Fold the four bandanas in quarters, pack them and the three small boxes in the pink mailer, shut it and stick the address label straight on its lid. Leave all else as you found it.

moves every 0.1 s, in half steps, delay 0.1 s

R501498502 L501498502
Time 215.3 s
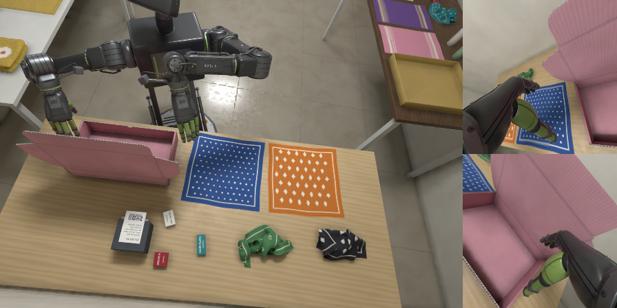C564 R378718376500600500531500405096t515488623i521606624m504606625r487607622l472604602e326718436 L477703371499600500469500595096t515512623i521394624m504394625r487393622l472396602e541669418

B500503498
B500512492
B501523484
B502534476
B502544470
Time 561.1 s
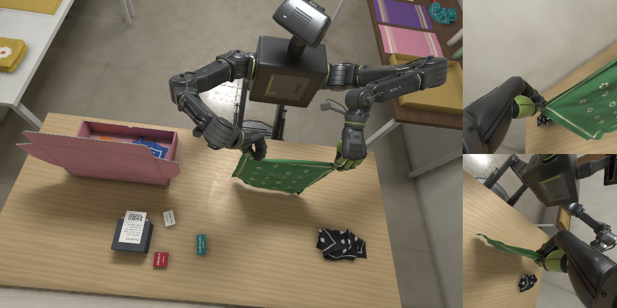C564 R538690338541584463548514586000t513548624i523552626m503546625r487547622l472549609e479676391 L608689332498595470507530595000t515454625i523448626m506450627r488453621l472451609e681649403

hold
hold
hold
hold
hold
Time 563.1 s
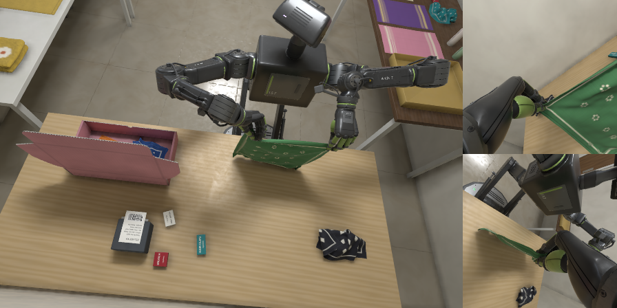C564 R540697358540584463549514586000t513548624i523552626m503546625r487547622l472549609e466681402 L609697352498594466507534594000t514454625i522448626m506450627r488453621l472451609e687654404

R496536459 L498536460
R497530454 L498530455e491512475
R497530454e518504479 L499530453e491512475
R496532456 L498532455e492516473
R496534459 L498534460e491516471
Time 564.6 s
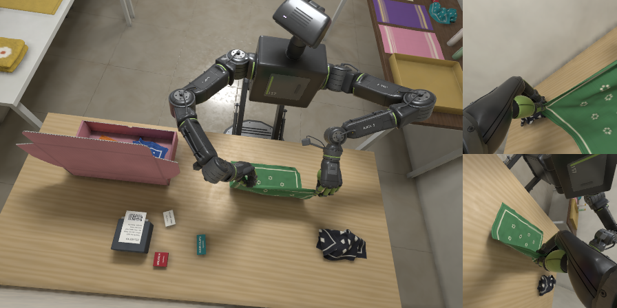C564 R538731326541584464549514586000t513548624i523552626m503546625r487547622l472549609e478694386 L607730319498594466507534594000t514454625i522448626m506450627r488453621l472451609e678669382

R498524488 L502524487e495516487
R497512495 L502512495e499508494
R498502501
hold
hold
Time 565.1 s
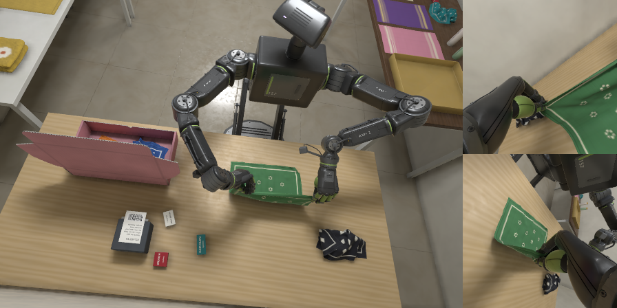C564 R538735323541584463549514586000t513548624i523552626m503546625r487547622l472549609e479696385 L606735317498594466507534594000t514454625i522448626m506450627r488453621l472451609e677672380

L501496502500502500500
hold
L503498501
hold
hold
hold
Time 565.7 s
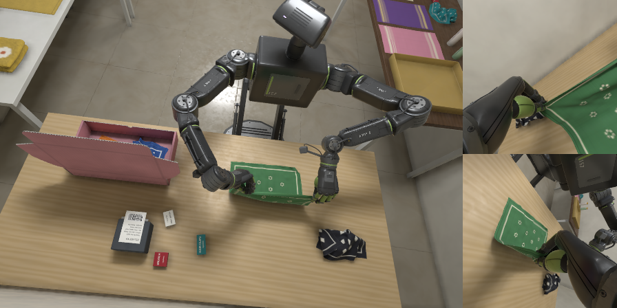C564 R538735323541584463549514586000t513548624i523552626m503546625r487547622l472549609e479696385 L606735317498594466508534594000t514454625i522448626m506450627r488453621l472451609e678672380

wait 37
R499500514497500502500 L501500513497500499500
R499504528494500501500 L499504528
R497508540492502502500 L500510541496500500500
R498510549489502501500 L499514548494500501500
R498514554489500501500 L500518553494500501500e501506497
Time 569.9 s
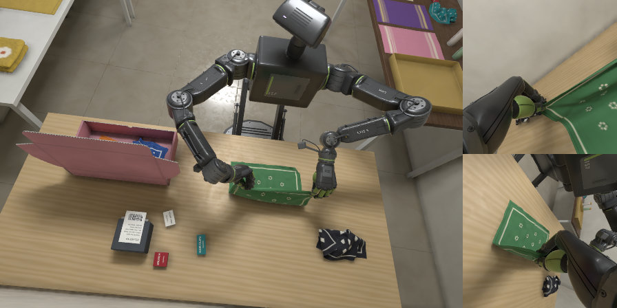C564 R538737329540582459549519585000t513548624i523552626m503546625r487547622l472549609e474696389 L606737323497593463507537593000t514454625i522448626m506450627r488453621l472451609e679673380

R500516553491500500500 L500520553493500499500
R500520553494500501500 L500520550493500499500
R501522552494500501500 L502522549494500501500
R502524549494500501500e470506537 L504524548494500501500
R503526546494500501500e476504534 L503528546493500499500e495532482
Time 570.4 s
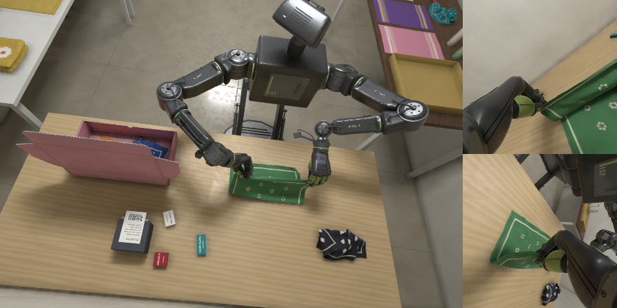C564 R538743343539579453549526583000t513548624i523552626m503546625r487547622l472549609e464699400 L606743336497590457507543590000t514454625i522448626m506450627r488453621l472451609e679677378

R502530545494500501500e478508530 L504532544495500498500e492548482
R503532539494500501500e481512527 L503532537496500500500
R503520526e487508518 L503520521
Re495502507
hold
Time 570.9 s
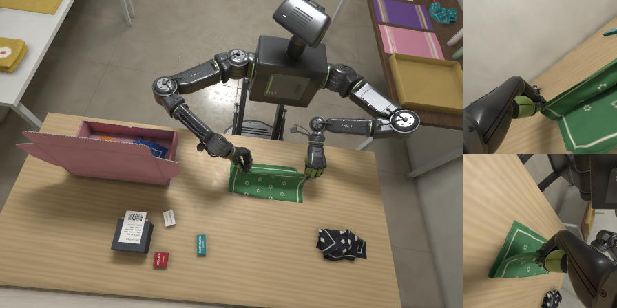C564 R538750351539577449549530582000t513548624i523552626m503546625r487547622l472549609e459701407 L606750345497589454507547588000t514454625i522448626m506450627r488453621l472451609e677686374

hold
R501514518497500499500 L501498502
R503530530494500501500
R502524524
hold
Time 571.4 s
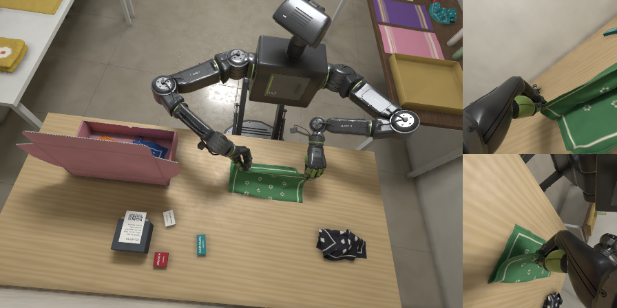C564 R539754355538576447549532581000t513549624i523552626m503546625r487547622l472549609e457703410 L606750345497589454507546588000t514454625i522448626m506450627r488453621l472451609e677686374

hold
R499498503
hold
hold
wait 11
R500498500 L502498499 B499500500
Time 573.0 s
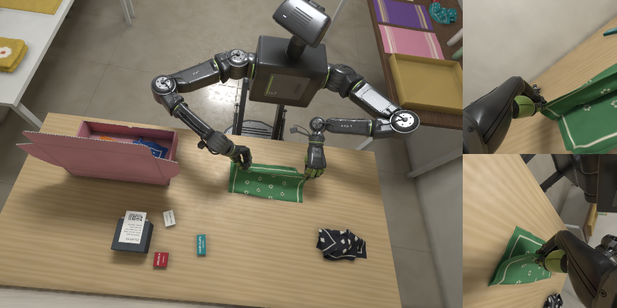C564 R538754355538576447549532581000t513549624i523552626m503546625r487547622l472549609e457703410 L606750345497589454507546588000t514454625i522448626m506450627r488453621l472451609e677686374

R500498496 L502498495 B497500500
R500498491 L501498490 B495500500
R500496488 L500496488 B493500500
R498498485 L500496484 B491500500
R498498480 L500498479 B489500500
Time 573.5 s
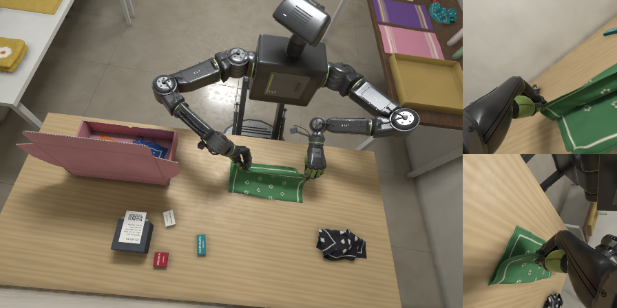C564 R539754355538576447549532581000t513549624i523552626m503546625r487547622l472549609e458703411 L606750344497589454507546588000t514454625i522448626m506450627r488453621l472451609e677686376

R499498478 L501498477 B487500500
R498498476 L500498475 B486500500
R499498473 L499498473 B485500500
R498496471e511494483 L501498472 B485500500
R498496471 L500498470 B485500500
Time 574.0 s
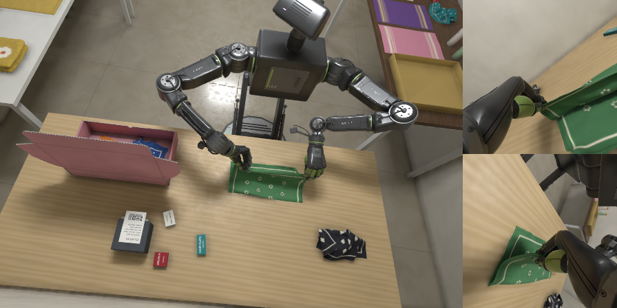C564 R539754355539576447549532581000t513549624i523552626m503546625r487547622l472549609e462703414 L606750345497589454507546588000t514454625i522448626m506450627r488453621l472451609e679686386

R498498471 L500498470e495494498 B485500500
R496500472 L498498471e492494498 B485500500
R497498474 L499498473e495498498 B486500500
R499496478 L501498477e497500499 B487500500
R498496480 L502498478 B489500500
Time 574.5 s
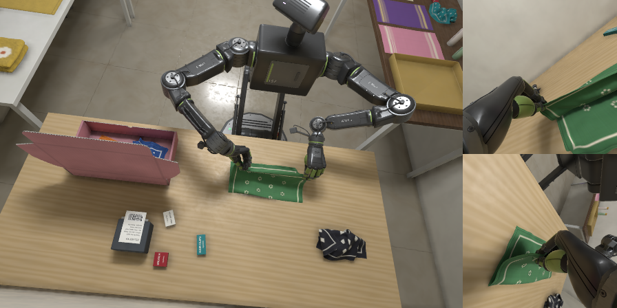C564 R539754355539576447549532581000t513549624i523552626m503546625r487547622l472549609e466703418 L606750345497589454507546588000t514454625i522448626m506450627r488453621l472451609e678685393

R498498485 L500498484 B491500500
R499500487 L499498487 B492500500
R499498489 L501498490 B494500500
L501498497
R500498500 B499500500
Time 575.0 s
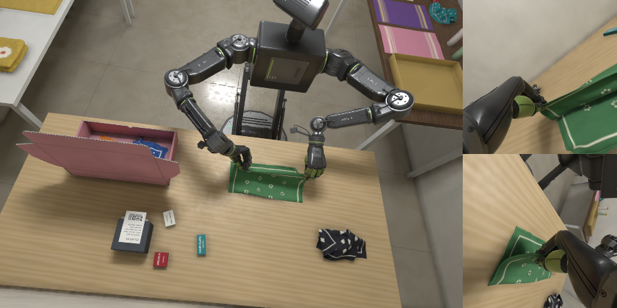C564 R539754356539576447549532581000t513549624i523552626m503546625r487547622l472549609e468704419 L607750345497589454507546588000t514454625i522448626m506450627r488453621l472451609e678685396

hold
hold
hold
hold
R501502506498500501500 L500504509497500499500
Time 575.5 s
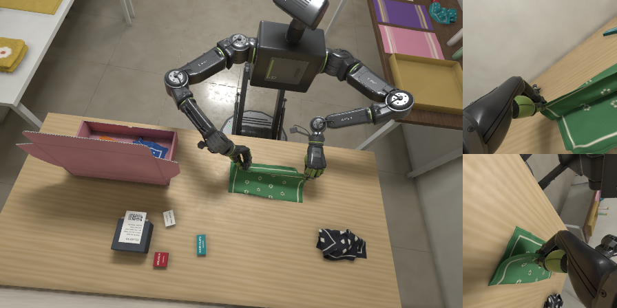C564 R539754355538576447549532581000t513549624i523552626m503546625r487547622l472549609e468704420 L606750345497589454507546588000t514454625i522448626m506450627r488453621l472451609e678685397

R500506512496500500500 L501512518494500501500
R496512518494500501500 L499518528491500500500e501536493
R497514523492500502500 L498522533489500501500e505550493
R499516523491500500500 L500526532488500502500
R498518522491500500500 L500528532488500502500
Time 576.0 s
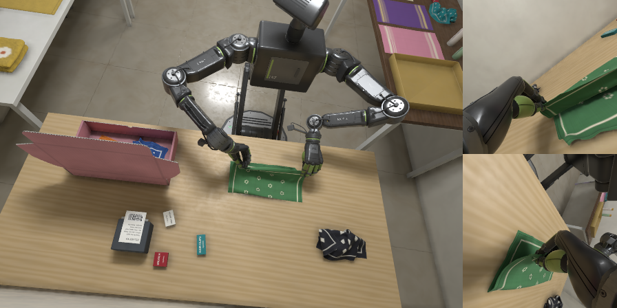C564 R538758360538572442549537579000t513549624i523552626m503546625r487547622l472549609e464705424 L606755351496584446506554584000t514454625i522448626m506450627r488453621l472451609e678695395

R498518522 L499528530489500501500e494550494
R498520522496500500500e497506506 L499530530489500501500e502560499
R501520522e490506515 L500532530489500501500e504564503
R500520521496500500500 L501530527489500501500e506562506
R501518518 L503524521491500500500e502552508
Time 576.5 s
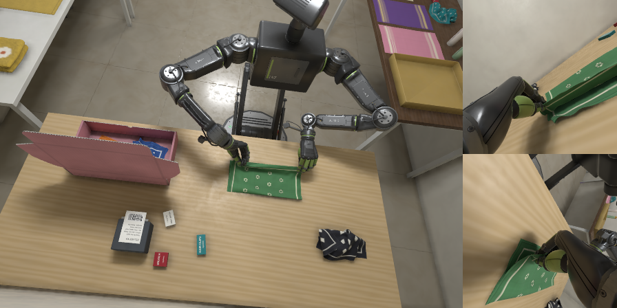C564 R538763364538570439549541577000t513549624i523552626m503546625r487547622l472549609e462706428 L606763358495579439506561579000t514454625i522448626m506450627r488453621l472451609e678707394

R501510513498500501500 L502514515493500499500e504536507
R499504507 L500508509e502518503
R501500502
hold
hold
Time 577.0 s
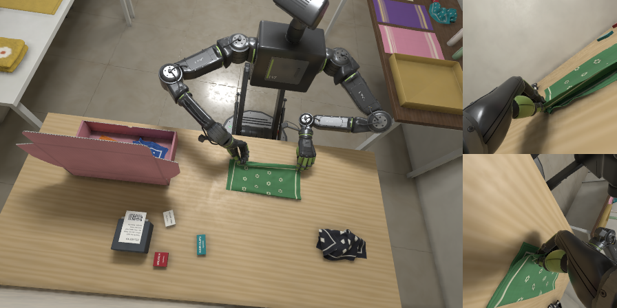C564 R538766366537570439549542577000t513549624i523552626m503546625r487547622l472549609e461707429 L606766360495577436506564576000t514454625i522448626m506450627r488453621l472451609e678715396

hold
hold
hold
R503498501 L503498501
L504498500
hold
hold
hold
hold
R501496502
hold
hold
R501498502
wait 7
Rt506529485 Lt505467484
Rt505522489i497483492m502497497r500504501l499503500 Lt504475488i497516492m499509494r500496501l499497501
Rt503500497i498499498m501509500r499514502l498513501 Lt502498498i499500499m498495498r499489501l498488501
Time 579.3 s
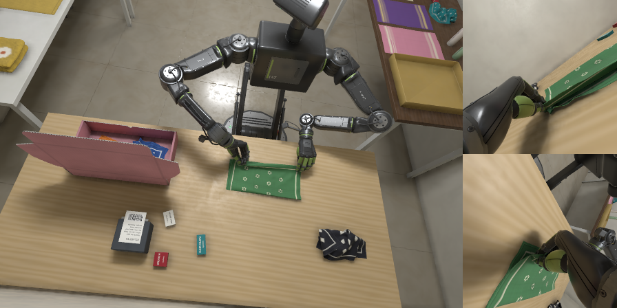C564 R538766366537570439549542577000t513549624i523552626m503546625r487547622l472549609e461707429 L606766360495577436506564576000t514455625i522448626m506450627r488453621l472451609e678715396

Rt503481501i500514500m501520501r500521500l499521501 Lt501518501i498485500m499482500r499480501l499481501
Rt503474502i502517500m501521501r500516499l501520500 Lt502520500i497481500m500484499r500477501l500480500
Rt503471503i500518499r501507499 Lt502525499i498483499m500487498r501486499l501488499
Rt500484501i500509499m501509500r501506500l501506499 Lt500513499i499491499m500493498r501494499l502493499
Rt500495500i500502500 Lt499505500i500497500m500496500l501497499
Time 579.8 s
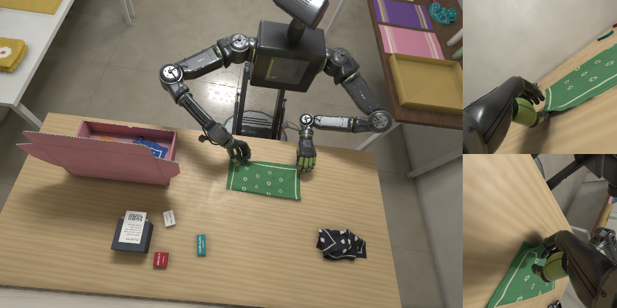C564 R538766366537570439549542577027t515527625i521569626m504568626r487567622l472572610e461707429 L606766360495577436506564576026t516473625i521431626m504433626r487429622l471429610e678715396

Ri500499500r500504500
hold
Rt500501500 Lt499501500
Lt499502500
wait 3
R497490511 L501490511e507506505
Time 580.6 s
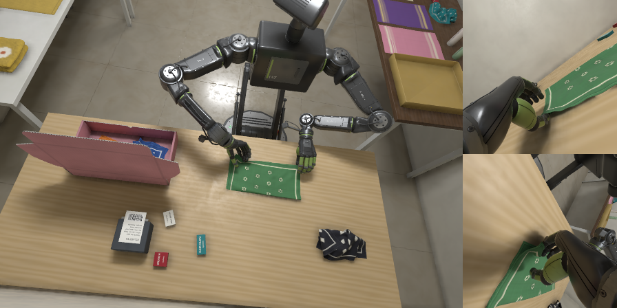C564 R538766366537570439549542577034t515522625i521571625m504572626r487572622l472574609e461707429 L606766360495577436506564576034t515477624i521428626m504429626r488428622l472426609e678715396

R491478521 L503478521t499503501e516514512
R488468523502504499500 L504468523500502500500t500501501
R486466519508510498500 L502464520504506500500t500499500
R488468511512516498500 L503466510508508498500
R490470503518520499500 L503470501511510496500
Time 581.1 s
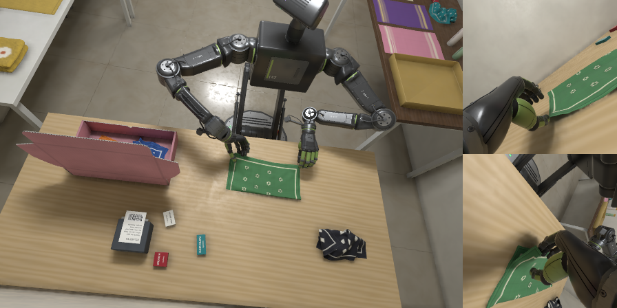C564 R535759370535572439553538576034t515522625i521571625m504572626r487572622l472574609e458705433 L607759365494578438509562578035t515479625i521428626m504429626r488428622l472426609e682715398

R494472501520522498500 L503472498510512494500
R496472500520522498500 L504472500510514494500
R494474501519522497500 L505474502511514496500
R494474501517524497500e498496501 L507474501511512496500e529458523
R493474499518524499500e503486496 L507476501511512496500e525458525
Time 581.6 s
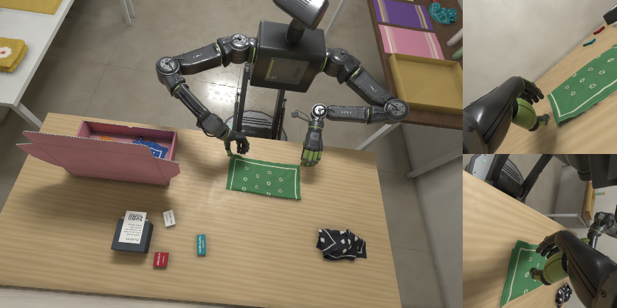C564 R532752371524582448570522567034t515522625i521571625m504572626r487572622l472574609e458703434 L608752365491585448522552582034t515478625i521428626m504429626r488428622l472426609e691703404

R493476499520522498500e504482495 L506476499511514496500
R495478498520522498500e504488495 L508478498511514496500
R496480500520524498500e504490495 L508478498511512496500
R496480500519524497500 L509480500511512496500
R496478500519522497500 L509480500511512496500
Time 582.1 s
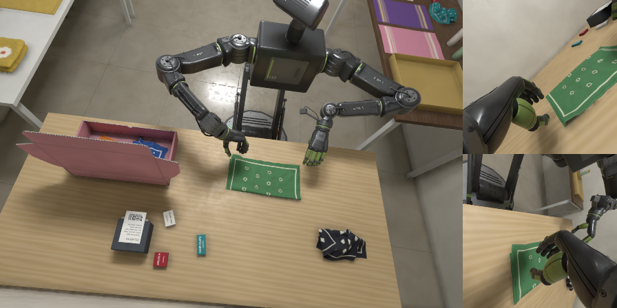C564 R530747371515591461584509553034t515522625i521571625m504572626r487572622l472574609e459699432 L609747364489591460534542584034t515478625i521428626m504429626r488428622l472426609e698694411

R496480497518522499500 L511482499511512496500
R496484497518524499500 L511484496511514496500
R496484497519524497500 L511484496511514496500
R496484497519522497500 L512484498510512494500
R499486498520522498500 L512486498510512494500
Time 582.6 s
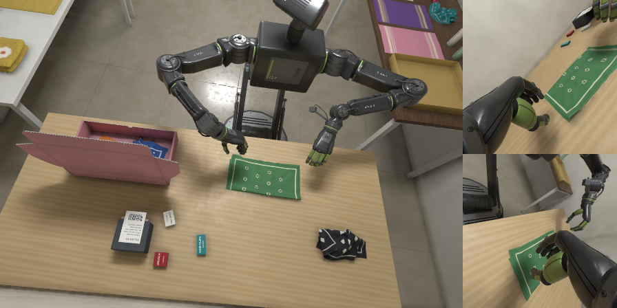C564 R529743370510596474593500537034t515522625i521571625m504572626r487572622l472574609e459698431 L612743364488595470545532583034t515478625i521428626m504429626r488428622l472426609e701690417

R498490497520522498500 L512488498511512496500
R498490497520524498500 L514490497511512496500
R498492497518524499500 L514492497511514496500
R498494497517522497500e503490496 L514494497511514496500e500478509
R498494497519522497500 L513494495511512496500
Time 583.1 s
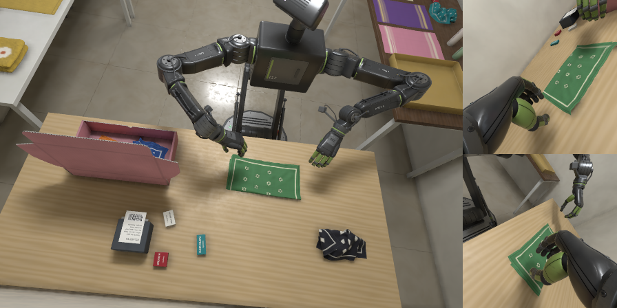C564 R528741369508599492599493513034t515522625i521571625m504572626r487572622l472574609e461696430 L616741363490598483558520579034t515478625i521428626m504429626r488428622l472426609e703684422

R498494497515520498500 L511494496509510495500
R499498498511514499500 L511496499507508496500
R500498500506508499500
hold
hold
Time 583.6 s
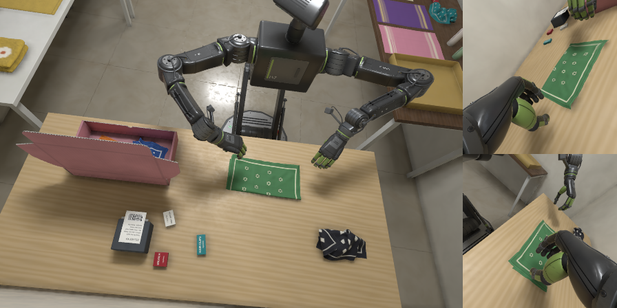C564 R528740369509600500600491501034t515522625i521571625m504572626r487572622l472574609e461695429 L618740362491599489563514577034t515478625i521428626m504429626r488428622l472426609e703682422

hold
B500498500
B500493500
L498498501 B500486500
B500479500
B500472500
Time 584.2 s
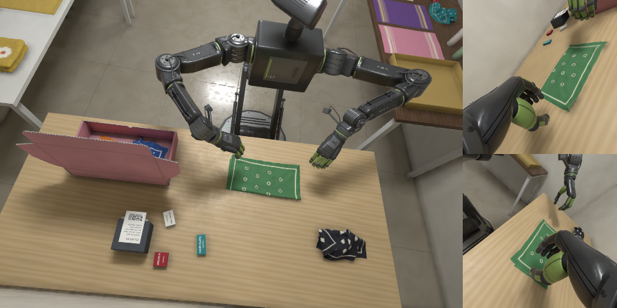C564 R523740369508600500600492501034t515522625i521571625m504572626r487572622l472574609e455695430 L613741362491599489563514577034t515478625i521428626m504429626r488428622l472426609e697682422

B500466500
B500460501
B500455501
B500450500
B500446500
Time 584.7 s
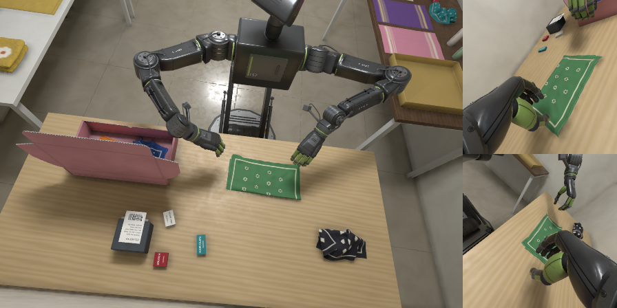C564 R500740371509600500600491501034t515522625i521571625m504572626r487572622l472574609e433695431 L590740364491599489563514577034t515478625i521428626m504429626r488428622l472426609e674682424

B500443500
B499439500
B499436500
B500434501
B500433501
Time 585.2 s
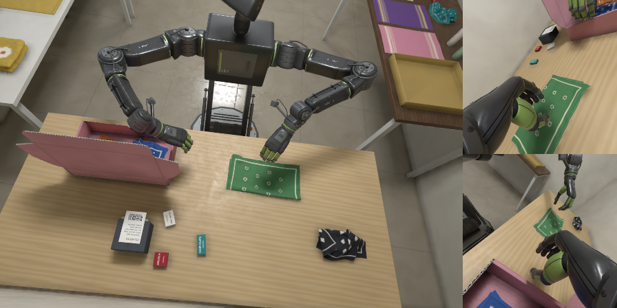C564 R470740373509600500600491501034t515522625i521571625m504572626r487572622l472574609e406695433 L560740367491599489563514577034t515478625i521428626m504429626r488428622l472426609e648682427

B500433500
B500432500
B500433501
B500435501
B500437500
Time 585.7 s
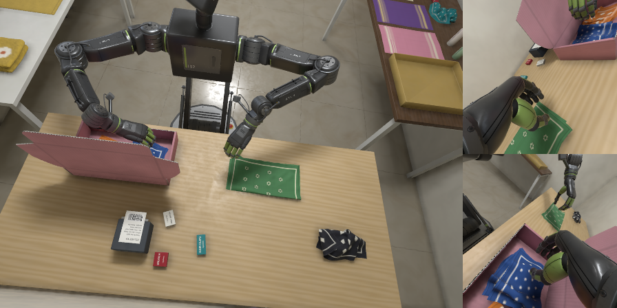C564 R429740376509600500600491501034t515522625i521571625m504572626r487572622l472574609e362695436 L519740370492599489562514577034t515478625i521428626m504429626r488428622l472426609e604682430

B500439500
B500442500
B500446500
B500451501
B500457501
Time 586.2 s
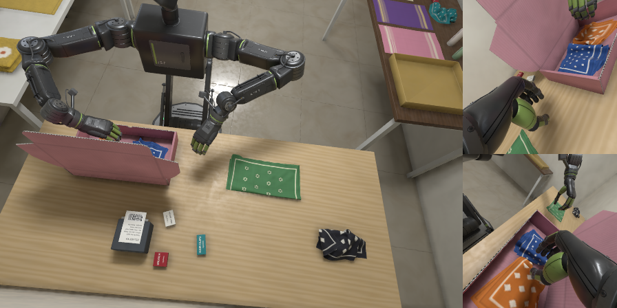C564 R400741378509600500600491501034t515522625i521571625m504572626r487572622l472574609e337695438 L490740372492599489562514577034t515478625i521428626m504429626r488428622l472426609e578682432

B499462500
B499467500
B500473500
B500480500
B500487500
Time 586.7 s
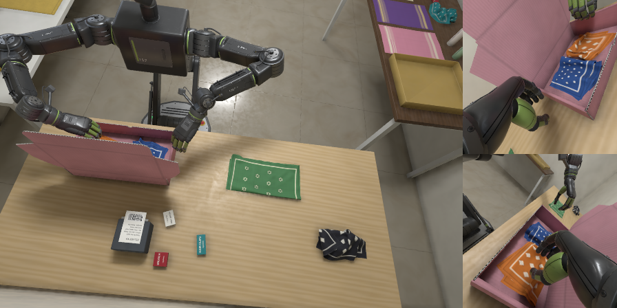C564 R382740380509600500600491502034t515522625i521571625m504572626r487572622l472574609e317695439 L472740374492599489562514577034t515478625i521428626m504429626r488428622l472426609e559682434

B500494500
hold
R504496503
hold
hold
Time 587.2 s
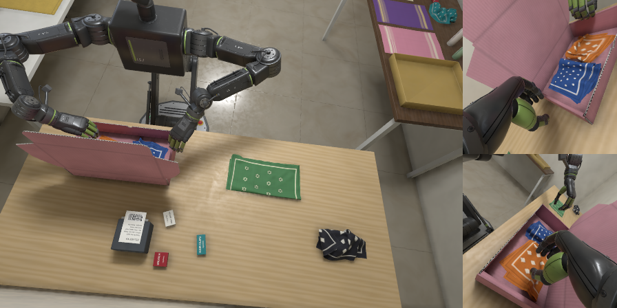C564 R381740380509600500600491502034t515522625i521571625m504572626r487572622l472574609e313695440 L471740374491599489562514577034t515478625i521428626m504429626r488428622l472426609e555682434

R499500503t500499500i500501500r500501500l500501500
R508508510501504502500t500489500i500511500m500510500r500511500l501510500
R516518516500510504500
R522528520498514505500l500508499
R526536522498518505500
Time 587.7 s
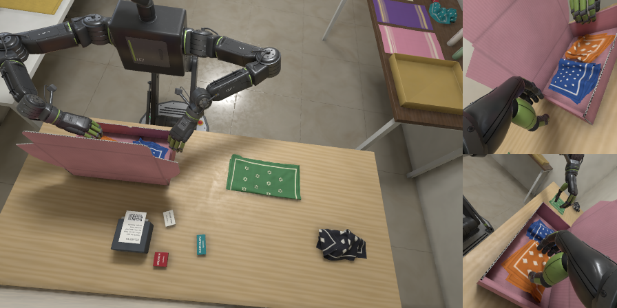C564 R383744382506600500600494495054t515512625i521582625m504581626r487582622l473584609e312696441 L470740374491599489562514577034t515478625i521428626m504429626r488428622l472426609e555682434

R523542521499520507500l500501500
R517544518501520506500
R510546513500514504500
R507548508498510501500e500508500
R504550507500508500500
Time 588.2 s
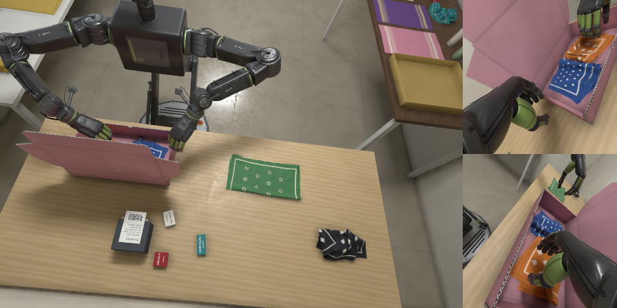C564 R387756386501600500598499481056t515511625i521582625m504582626r487582622l473585609e311698442 L470740374491599489562514577034t515478625i521428626m504429626r488428622l472426609e555682434

R503548505500506500500
R501542506498506501500
R500528504498504501500
R499512503
hold
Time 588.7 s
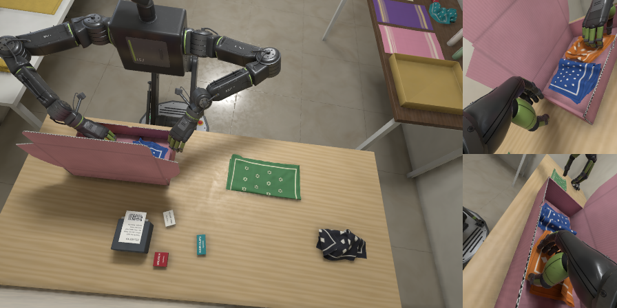C564 R388767387501600500597499475056t515511625i521582625m504582626r487582622l473585609e311701442 L470740374491599489562514577034t515478625i521428626m504429626r488428622l472426609e555682434

hold
R504502500
R507504501
hold
R501500502
hold
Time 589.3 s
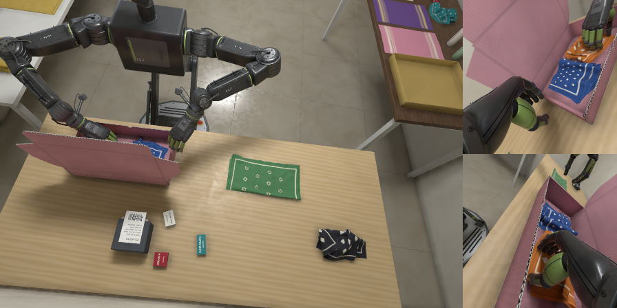C564 R389768387501600500597499475056t515511625i521582625m504582626r487582622l473585609e312702441 L470740374491599489562514577034t515478625i521428626m504429626r488428622l472426609e555682434

hold
Rm499501500
R499502503
R499506503
R499508503m500501500
R498508501
Rm500502500
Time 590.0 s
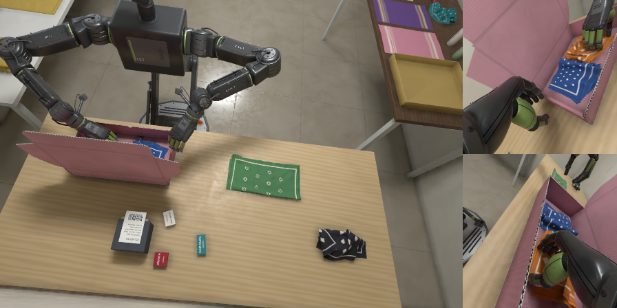C564 R389768387501600499597498475056t515511624i521582625m504582625r487582622l473585609e312702441 L470740374491599489562514577034t515478625i521428626m504429626r488428622l472426609e555682434

hold
Rm500502501
hold
Rt500501500
Rm500502501
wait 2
Rt500505500i500495500m500496501r500495500l500496500
hold
Ri500495500m500496500r500495500l500496500
Rt500505500i500495500m500495500r500495500l500496500
Ri500495500r500495500l500496500
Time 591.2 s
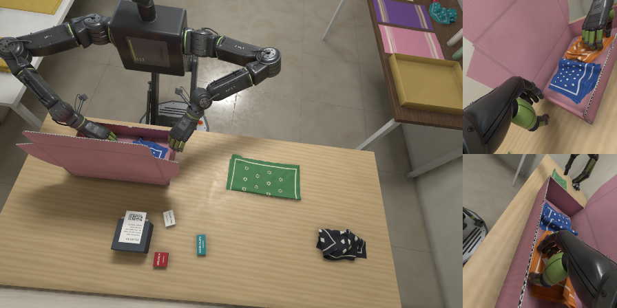C564 R389768387501600499597498475050t515513624i521577625m504579625r487577622l473580609e312702441 L470740374491599489562514577034t515478625i521428626m504429626r488428622l472426609e555682434

Ri500495500m500496500r500494500l500496500
Rt500505500i500495500m500496500r500494500l500496500
Rt500505500i500495500m500496501r500494500l500496500
Rt500505500i500495500m500496501r500494500l500496500
Rt500506500i500495500m500496500r500494500l500496500
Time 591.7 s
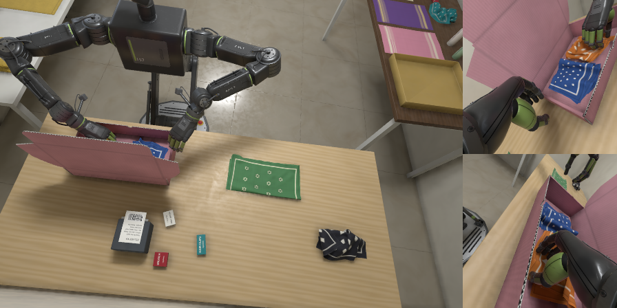C564 R389768387501600499597499475042t515516625i521571626m504574625r488568622l473574609e312702441 L470740374491599489562514577034t515478625i521428626m504429626r488428622l472426609e555682434

Rt500506500i500494500m500495500r500494500l500496500
R497508504t500507500i500494500m500495500r500494500l500495500
Rt500507500i500494500m500495501r500494500l500495500
Rt500508499i500494499m500495500r500494500l500495500
R499506503t500508499i500493499m500495500r500494500l500495500
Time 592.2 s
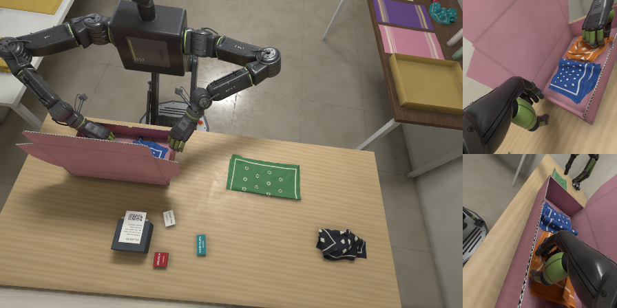C564 R389768387501600499597499475030t514520625i521563626m504568625r487559622l473567609e312702441 L470740374491599489562514577034t515478625i521428626m504429626r488428622l472426609e555682434

Rt501508500i500494500m500495500r500494499l500495500
R499508503m500495500r500494499l500494500
Rt501506500i500495500m500495500r500494500l500494500
Rt500504499i500494500m500495500r500495500l500494500
R499508503i500494499m500495500l500494500
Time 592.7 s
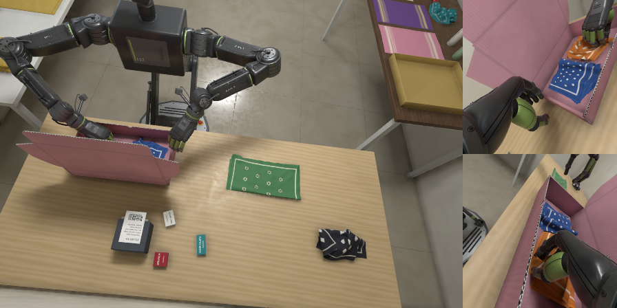C564 R389768387501600499597499475017t514526625i521556626m504561625r487550622l472558610e312702441 L470740374491599489562514577034t515478625i521428626m504429626r488428622l472426609e555682434

Ri500493499m500495500l500494500
R497506504i500494499m500495500l500494500
Ri500495499m500495500
R497508504m500495500
Rm500495500
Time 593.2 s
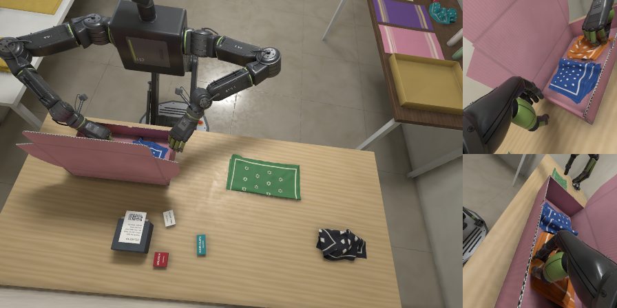C564 R389768387501600499597499475010t514526625i521549625m504554625r487547622l472550610e312702441 L470740374491599489562514577034t515478625i521428626m504429626r488428622l472426609e555682434

Rm500495500
Rm500495500
Rt501506499i499498499m500500499
Rt501511498i499496498m500499499
Rt501515497i499494498m500499499
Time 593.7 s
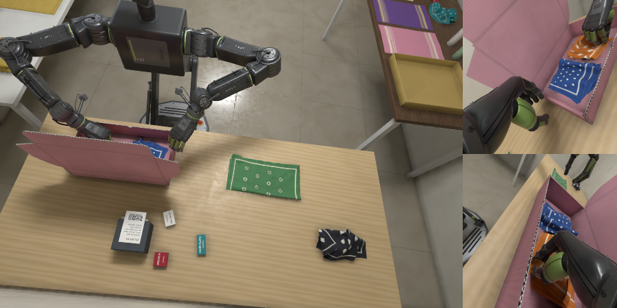C564 R389768387501600499597499475007t514526625i521547625m504550625r487547622l472549610e312702441 L470740374491599489562514577034t515478625i521428626m504429626r488428622l472426609e555682434

hold
hold
Rt501512497m500498499
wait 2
Rt502519494i499491496m500496498
R501504502t504530489i498486493m501494497
Rt504533486i498484492m501493496
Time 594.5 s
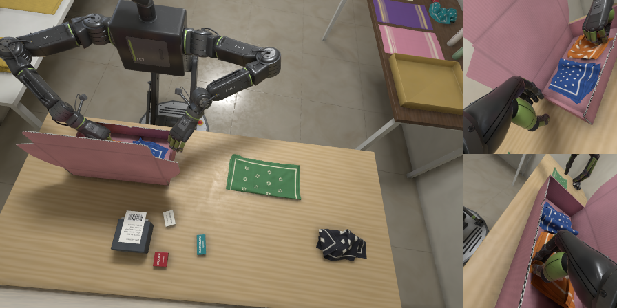C564 R388768387501600499597499475001t515531624i521546624m504549624r487547622l472549610e312702441 L470740374491599489562514577034t515478625i521428626m504429626r488428622l472426609e555682434

Rm501492497
R499502503t504532485m500492496
Rt504532486
Ri498483491m500492496
Rt504533486
hold
